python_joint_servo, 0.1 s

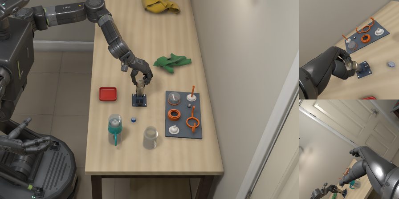R joints -4 35 77 131 98 -74 76, 294 -434 1181, 64 77 7, 77 -64 -3, 96, tips 15 -12 123, 21 106 124, 4 106 125, -13 107 122, -28 104 102. L joints 101 23 -93 86 60 -82 79, 598 81 979, 0 0 -100, -97 -24 0, 35, tips 16 -23 125, 21 -74 125, 4 -71 126, -13 -67 122, -28 -68 109. Torso joints 259. Base. Camera 719 -1328 2356, -3 69 -73, 99 12 7
right.servo_j([-0.066, 0.608, 1.351, 2.287, 1.703, -1.300, 1.334])
right.gripper.move(0.096)
right.move_thumb(0.015, -0.012, 0.123)
right.move_index(0.021, 0.106, 0.124)
right.move_middle(0.004, 0.106, 0.125)
right.move_ring(-0.013, 0.107, 0.122)
right.move_little(-0.028, 0.104, 0.102)
left.servo_j([1.755, 0.401, -1.623, 1.505, 1.041, -1.433, 1.384])
left.gripper.move(0.035)
left.move_thumb(0.016, -0.023, 0.125)
left.move_index(0.021, -0.074, 0.125)
left.move_middle(0.004, -0.071, 0.126)
left.move_ring(-0.013, -0.067, 0.122)
left.move_little(-0.028, -0.068, 0.109)
torso.move(0.259)
base.move(0.000, 0.000, 0.000)

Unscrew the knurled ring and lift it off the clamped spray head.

right.servo_j([-0.065, 0.616, 1.355, 2.284, 1.705, -1.300, 1.340])
left.servo_j([1.741, 0.525, -1.596, 1.535, 1.191, -1.132, 0.831])
left.gripper.move(0.044)
left.move_thumb(0.015, -0.017, 0.124)
left.move_index(0.021, -0.076, 0.125)
left.move_middle(0.004, -0.075, 0.126)
left.move_ring(-0.013, -0.075, 0.122)
left.move_little(-0.028, -0.076, 0.109)
torso.move(0.257)
